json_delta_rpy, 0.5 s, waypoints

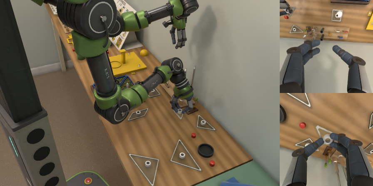R 511 -251 913, 3 4 -100, -25 97 3, 13, tips 0 -14 145, 12 17 146, -12 15 146. L 671 -55 1132, -2 -3 -100, 34 94 -4, 31, tips 0 24 145, 12 -24 147, -12 -23 146. Base. Camera -276 -827 1774, 53 58 -62, 74 -67 0

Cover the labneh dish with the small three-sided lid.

{"right": {"position": {"x": -51.9, "y": 205.4, "z": -0.8}, "rotation": {"roll": 0.3, "pitch": 0.6, "yaw": 0.6}, "grip": 0.00, "thumb": {"thumb_x": 0.0, "thumb_y": 10.0, "thumb_z": -3.9}, "index": {"index_x": 0.0, "index_y": -9.2, "index_z": -3.2}, "middle": {"middle_x": 0.0, "middle_y": -7.8, "middle_z": -3.0}}, "left": {"position": {"x": 0.2, "y": 0.0, "z": -0.4}, "rotation": {"roll": -0.1, "pitch": -0.1, "yaw": -0.1}, "thumb": {"thumb_x": 0.0, "thumb_y": 0.1, "thumb_z": 0.0}, "index": {"index_x": 0.0, "index_y": -0.4, "index_z": 0.2}, "middle": {"middle_x": 0.0, "middle_y": -0.3, "middle_z": 0.1}}, "base": {"forward": 0.1, "left": -0.1, "turn_left": 0.0}}
